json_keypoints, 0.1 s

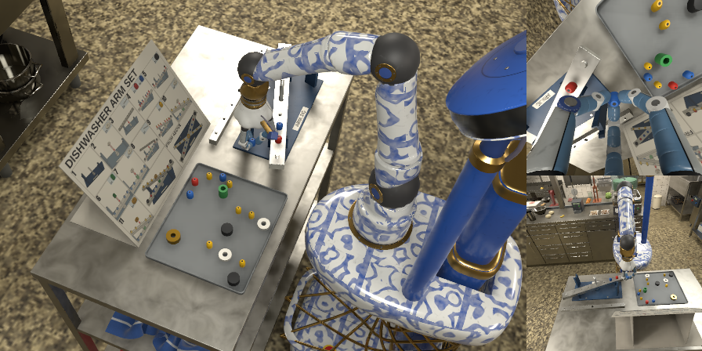R 423 -49 122, 0 1 -100, 93 38 1, 12, tips 0 -14 146, 12 8 146, -12 6 145. Base. Camera 82 837 1360, 18 -53 -83, -93 -37 3
{"arm": {"points": [422.6, -50.3, 242.0, 408.1, -55.3, 121.9, 437.7, -43.3, 122.1], "thumb": [0.0, -14.2, 145.9], "index": [12.1, 7.6, 146.1], "middle": [-11.8, 6.4, 145.5]}, "base": [0.0, 0.0, 0.000]}

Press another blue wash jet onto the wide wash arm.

{"arm": {"points": [414.4, -101.1, 251.8, 405.0, -104.7, 131.8, 423.6, -97.3, 131.8], "thumb": [0.0, 0.4, 138.0], "index": [-6.6, -4.5, 133.3], "middle": [6.2, -3.5, 134.5]}, "base": [-0.1, 0.0, 0.000]}
